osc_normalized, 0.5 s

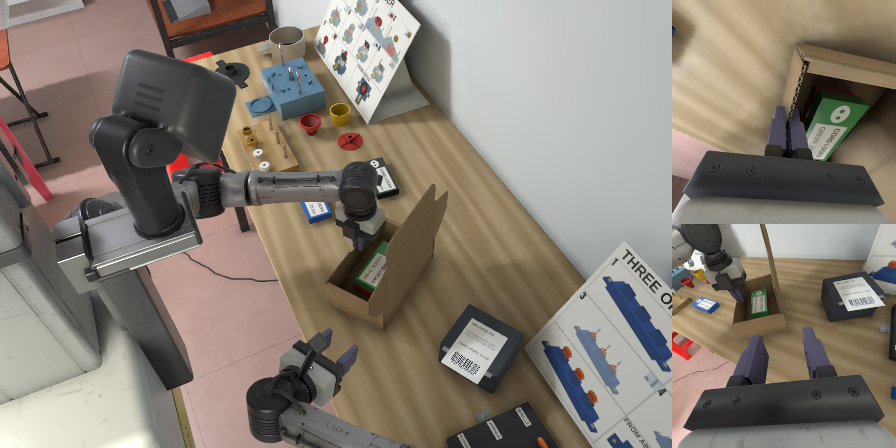R 341 72 167, 82 48 -31, 51 -86 0, 45. L 506 353 58, 0 0 -100, 57 -82 0, 3. Base. Camera 198 -435 1116, 20 62 -76, 92 -38 -7

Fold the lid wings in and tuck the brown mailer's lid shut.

[0.420, -0.026, -0.025, -0.007, 0.007, 0.256, 0.05, -0.189, -0.007, -0.001, -0.003, 0.000, 0.172, 1.00, 0.000, 0.000, 0.000]
